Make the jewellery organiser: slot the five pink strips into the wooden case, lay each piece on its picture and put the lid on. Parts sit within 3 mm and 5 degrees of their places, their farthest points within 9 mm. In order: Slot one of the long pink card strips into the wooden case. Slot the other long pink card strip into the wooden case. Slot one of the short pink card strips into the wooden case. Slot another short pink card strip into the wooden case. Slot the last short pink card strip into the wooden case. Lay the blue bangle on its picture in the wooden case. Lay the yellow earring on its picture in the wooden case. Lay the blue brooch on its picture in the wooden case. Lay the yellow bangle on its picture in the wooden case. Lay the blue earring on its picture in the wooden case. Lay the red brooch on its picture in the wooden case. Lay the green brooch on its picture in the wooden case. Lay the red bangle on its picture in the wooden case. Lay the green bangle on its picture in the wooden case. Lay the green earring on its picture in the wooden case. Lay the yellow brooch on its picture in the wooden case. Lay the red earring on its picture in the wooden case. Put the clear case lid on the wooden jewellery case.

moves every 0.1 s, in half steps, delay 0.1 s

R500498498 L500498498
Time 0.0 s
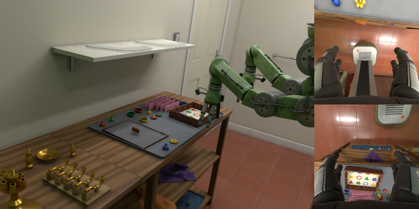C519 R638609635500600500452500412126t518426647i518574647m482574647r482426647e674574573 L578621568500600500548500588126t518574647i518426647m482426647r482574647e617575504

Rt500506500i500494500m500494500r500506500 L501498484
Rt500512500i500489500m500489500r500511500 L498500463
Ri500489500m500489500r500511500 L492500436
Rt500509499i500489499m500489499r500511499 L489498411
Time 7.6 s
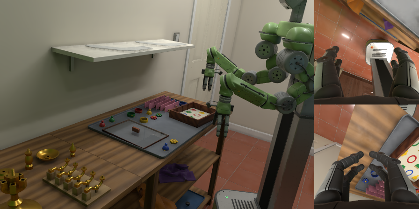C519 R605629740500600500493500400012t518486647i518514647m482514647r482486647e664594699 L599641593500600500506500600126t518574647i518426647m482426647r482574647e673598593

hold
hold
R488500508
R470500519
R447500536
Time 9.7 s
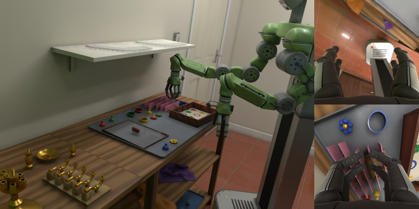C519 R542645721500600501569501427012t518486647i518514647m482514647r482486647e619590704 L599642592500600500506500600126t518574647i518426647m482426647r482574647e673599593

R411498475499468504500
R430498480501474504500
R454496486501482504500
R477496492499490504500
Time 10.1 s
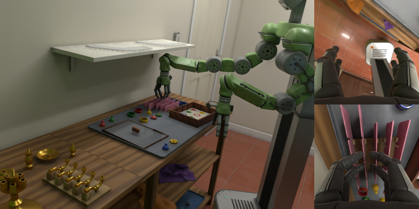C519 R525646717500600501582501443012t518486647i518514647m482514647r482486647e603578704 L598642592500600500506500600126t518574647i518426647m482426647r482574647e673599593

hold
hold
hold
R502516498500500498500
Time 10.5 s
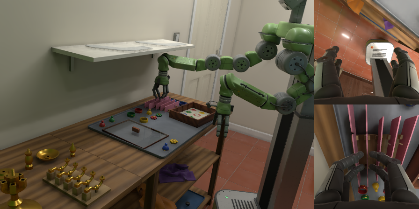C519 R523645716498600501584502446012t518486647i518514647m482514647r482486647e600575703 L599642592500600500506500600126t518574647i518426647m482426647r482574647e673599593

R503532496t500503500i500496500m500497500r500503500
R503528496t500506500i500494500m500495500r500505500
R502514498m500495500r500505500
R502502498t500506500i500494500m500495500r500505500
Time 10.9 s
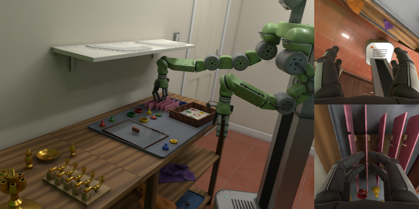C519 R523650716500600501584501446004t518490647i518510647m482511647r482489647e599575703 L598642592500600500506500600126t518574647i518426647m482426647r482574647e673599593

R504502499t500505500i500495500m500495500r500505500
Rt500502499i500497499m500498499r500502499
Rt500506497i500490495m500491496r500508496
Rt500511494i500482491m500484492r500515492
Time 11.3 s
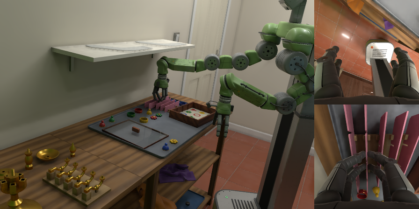C519 R523651715499600501584501446000t518492647i518508648m482508647r482492647e599575703 L599642592500600500506500600126t518574647i518426647m482426647r482574647e673599593

Rt500514493i500479489m500481490r500519490
Ri500480489
R504492501
R504484499
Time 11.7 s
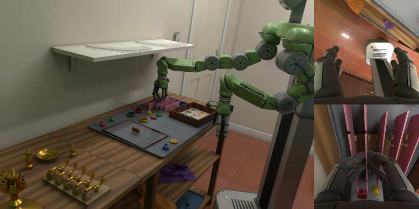C519 R523651715500600501584501446000t518493646i518507647m482507646r482493646e599575703 L598642592500600500506500600126t518574647i518426647m482426647r482574647e673599593

R507476497505500509500m500483491
R509474493511500518500
R513474494514500523500
R509470495516500525500
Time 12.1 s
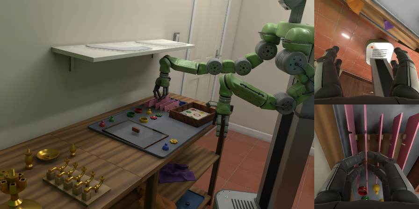C519 R524647715492599506584510446000t518493646i518507646m482507646r482493646e604581702 L598642593500600500506500600126t518574647i518426647m482426647r482574647e673599593

R509466495520500528500
R514466490520500528500
R543470473510502514500
R573478451497504495500
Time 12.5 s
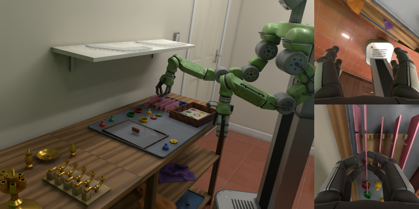C519 R525640714473595518580532449000t518493646i518507646m482507646r482493646e617593697 L598642592500600500506500600126t518574647i518426647m482426647r482574647e673599593

R591488440487506480500
R594494437480506472500
R594498435481506470500
R596500435484504475500
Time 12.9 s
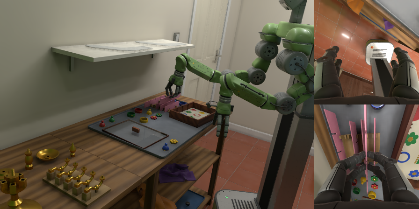C519 R544638702486598510581517443000t518493646i518507646m482507646r482493646e626596693 L599642592500600500506500600126t518574647i518426647m482426647r482574647e673599593

R598502433489504482500
R600500434494504489500
R600500434495504493500
R598502433497504493500
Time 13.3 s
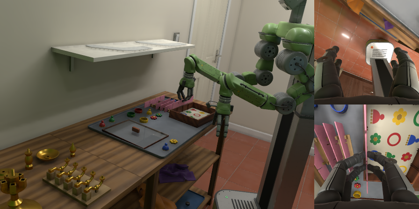C519 R563638688495600504580506440000t518493646i518507646m482507646r482493646e638598690 L598642592500600500506500600126t518574647i518426647m482426647r482574647e673599593

R594502435497506493500
R587502440497506493500
R568502455
R548502469497502495500
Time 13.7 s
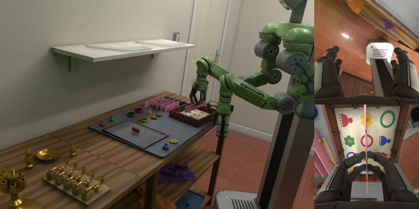C519 R582638676498600502578503437000t518493646i518507646m482507646r482493646e653600688 L599642592500600500506500600126t518574647i518426647m482426647r482574647e673599593

R525502484
hold
hold
hold
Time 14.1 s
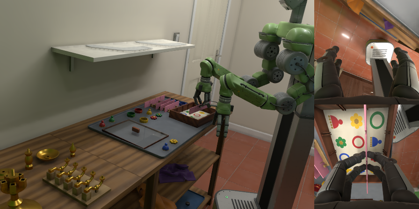C519 R586638673499600501578502437000t518493646i518507646m482507646r482493646e658600688 L598642592500600500506500600126t518574647i518426647m482426647r482574647e673599593

R504498499503500496500
R507498497507500493500
R505502497507500493500
R500510498505500495500
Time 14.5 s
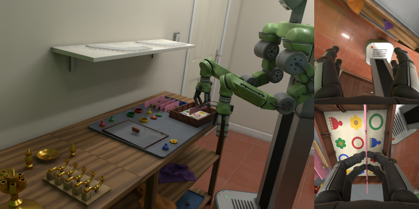C519 R587638673502600504578501437000t518493646i518507646m482507646r482493646e657599687 L599642592500600500506500600126t518574647i518426647m482426647r482574647e673599593

R498510498
R497508495t500514493r500517492
R500508498497500504500
R504512501495500505500
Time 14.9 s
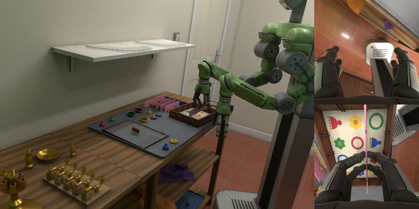C519 R586640672504600506578500437000t518493646i518507646m482507646r482493646e655599686 L598642592500600500506500600126t518574647i518426647m482426647r482574647e673599593

R504518503
R504524503497500504500
R504528503e512516504
R504530501
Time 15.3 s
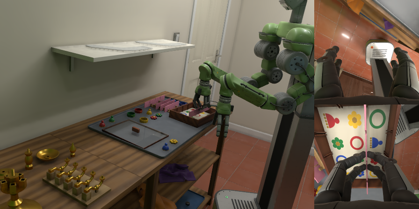C519 R586644672501600503577501437000t518493646i518507646m482506646r482493646e657603687 L599642592500600500506500600126t518574647i518426647m482426647r482574647e673599593

R504528501
R504526501500500500500
R504524501
R504518501
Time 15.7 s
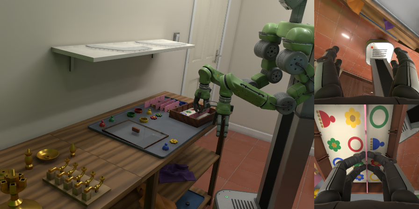C519 R586649672501600503578501437000t518493646i518506646m482507646r482493646e658605687 L598642592500600500506500600126t518574647i518426647m482426647r482574647e673599593

R502510500
hold
R502504500
hold
Rt500511494i500485492m500488494r500513494
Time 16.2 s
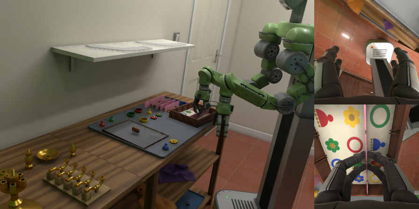C519 R586651673500600503578501437000t518493646i518507646m482507646r482493646e659607688 L599642592500600500506500600126t518574647i518426647m482426647r482574647e673599593

R504502501t500504498i500495498m500496498r500505498
R504500501t500499500i500501500m500501500r500499500
R502496500t500499500i500501500m500501500
R502492500t500498500i500501500m500501500r500498500
R502480500t500498500i500502500m500502500r500498500
R502468500t500495500i500505500m500505500r500495500
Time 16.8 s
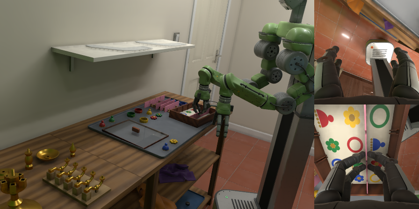C519 R586650673501600503578501437002t518491647i518509647m482509646r482491646e659606688 L598642592500600500506500600126t518574647i518426647m482426647r482574647e673599593

R502464500
R502468500
R502474500
R502480500
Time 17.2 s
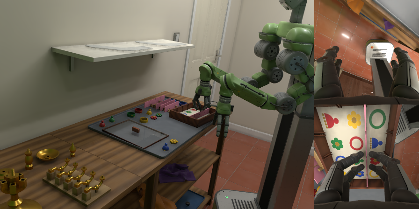C519 R586643672500600503578501437011t518486647i518513647m482513646r482486646e658603687 L599642592500600500506500600126t518574647i518426647m482426647r482574647e673599593

R502490500
hold
R502498500
hold
B500501500
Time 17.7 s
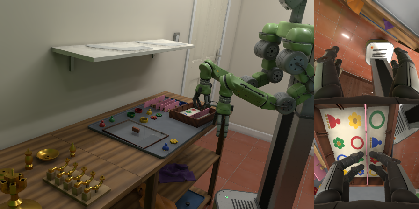C519 R586641673501600503578501437012t518486647i518514647m482514646r482486646e658601687 L598642592500600500506500600126t518574647i518426647m482426647r482574647e673599593

B502505503
B504509506
B504509506
hold
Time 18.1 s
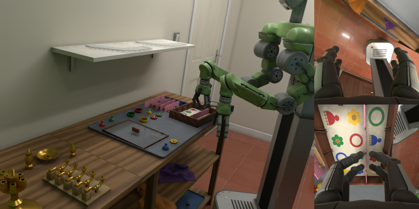C519 R585641670500600502578501438012t518486647i518514647m482514646r482486646e656601685 L598642590500600500505500600126t518574647i518426647m482426647r482574647e672599591

hold
hold
hold
hold
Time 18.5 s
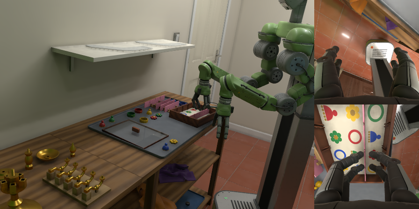C519 R584641668501600503578501438012t518486647i518514647m482514646r482486646e656601684 L598642588500600500505500600126t518574647i518426647m482426647r482574647e672599590

hold
hold
hold
hold
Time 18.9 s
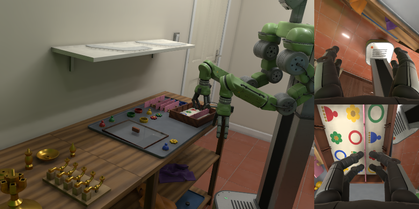C519 R584641668501600503578501438012t518486647i518514647m482514646r482486646e656601684 L598642588500600500505500600126t518574647i518426647m482426647r482574647e672599590

hold
R486500514
R467500529500498502500e475490502
R444502543502498502500e459488503
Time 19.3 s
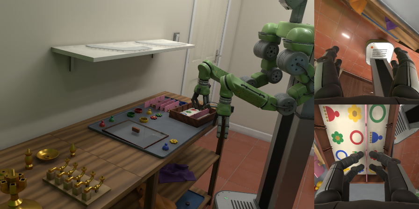C519 R582641670501600503578501438012t518486647i518514647m482514646r482486646e655601684 L598642588500600500505500600126t518574647i518426647m482426647r482574647e672599590

R430502555501498504500e446490505
R418502563501496504500e438492510
R416500567501496506500
R415500569503496507500
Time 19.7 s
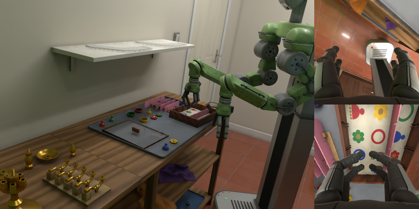C519 R567642681499600503580503440012t518486647i518514647m482514646r482486646e644599685 L598642588500600500505500600126t518574647i518426647m482426647r482574647e672599590

R415502569503496507500
R416502567503496507500
R416504567503496507500
R416504567503496507500
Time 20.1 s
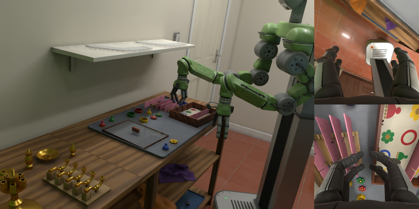C519 R550643695496600505581506442012t518486647i518514647m482514646r482486646e630596689 L598642588500600500505500600126t518574647i518426647m482426647r482574647e672599590

R414504567501496506500
R414502567501496506500
R416500567503496507500
R420498564503496507500
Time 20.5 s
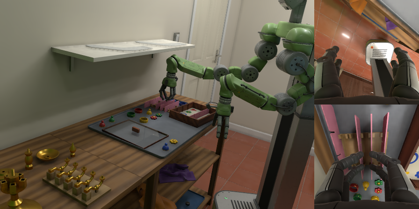C519 R532644709494600505583508444012t518486647i518514647m482514646r482486646e614590695 L598642588500600500505500600126t518574647i518426647m482426647r482574647e672599590

R428498557
R444498543501498506500
R463498530
R484500513
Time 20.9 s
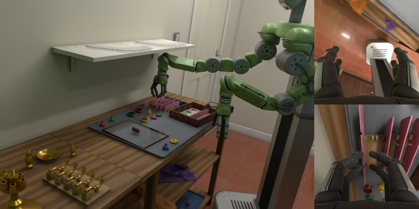C519 R518645719491599506584510446012t518486647i518514647m482514646r482486646e601578701 L598642589500600500505500600126t518574647i518426647m482426647r482574647e673599590

hold
hold
R502498498
hold
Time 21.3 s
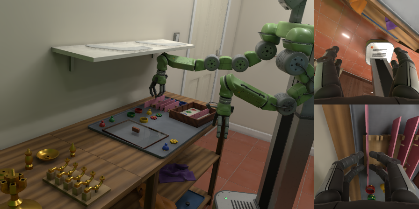C519 R517645721490599506583511446012t518486647i518514647m482514646r482486646e599576703 L598642589500600500505500600126t518574647i518426647m482426647r482574647e673599590

hold
R502510498
R501522496
R499526496
R499520496502500502500t500503500i500496500m500498500r500502500
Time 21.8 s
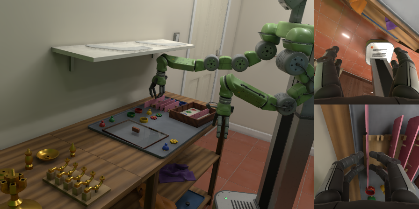C519 R516647720490599506583511446012t518486647i518514647m482514646r482486646e598576702 L598642589500600500505500600126t518574647i518426647m482426647r482574647e673599590

R500514498t500505500i500494500m500496500r500505500
R502508498t500505500
R502502498t500505500i500494499m500496500r500505500
Rt500505500i500495499m500496500r500505500
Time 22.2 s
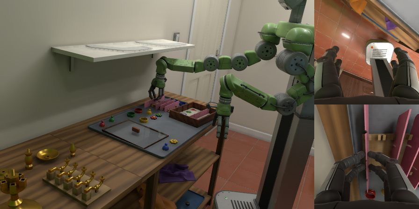C519 R516651720490599507583512446003t518490647i518509647m482511646r482489647e598576702 L598642589500600500505500600126t518574647i518426647m482426647r482574647e673599590

R504500499t500501500i500499500m500496500r500505500
Rm500495500r500501500
Rt500505498i500493497m500495498r500505498
Rt500511495i500486493m500489494r500512494
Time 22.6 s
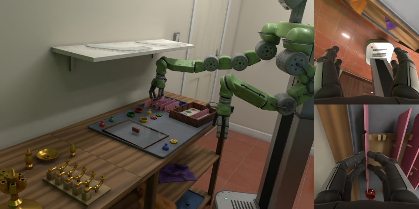C519 R516651720489599507583513446001t518492647i518509647m482508647r482492647e598577702 L598642588500600500505500600126t518574647i518426647m482426647r482574647e673599590

Rt500516492i500479489m500483490r500520489
R502492500m500482490
R502484500
R507476497507500509500
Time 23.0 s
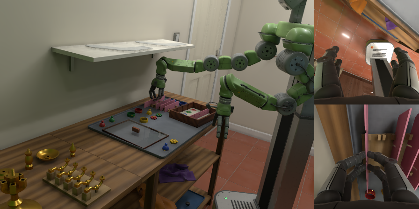C519 R516651720490599507583512446000t518494646i518507646m482507646r482493646e598577702 L598642589500600500505500600126t518574647i518426647m482426647r482574647e673599590

R511474494511500518500
R513470492514500523500
R511462494516500525500
R525460486514500523500
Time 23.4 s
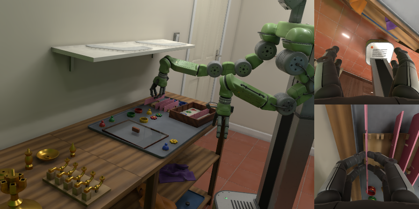C519 R516646719480597513582524447000t518494646i518507646m482507646r482493646e606586699 L598642589500600500505500600126t518574647i518426647m482426647r482574647e673599590

R543460473513502518500
R568472459503504505500
R586486445494506489500
R595496441486506477500
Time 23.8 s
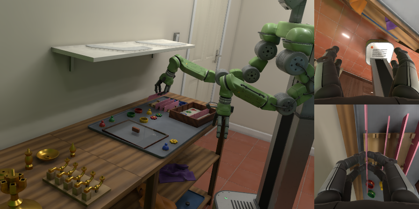C519 R524638715468593521577538449000t518494646i518507646m482507646r482493646e619597694 L598642588500600500505500600126t518574647i518426647m482426647r482574647e672599590

R596498437484506475500
R598502437485506479500
R598502437488506484500
R600502438492504487500
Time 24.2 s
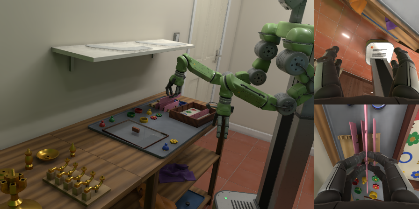C519 R544638702481597513579522443000t518494646i518507646m482507646r482493646e629599691 L598642588500600500505500600126t518574647i518426647m482426647r482574647e672599590

R600500438495504491500
R595500439497506493500
R586502443497506493500
R568502457497504493500
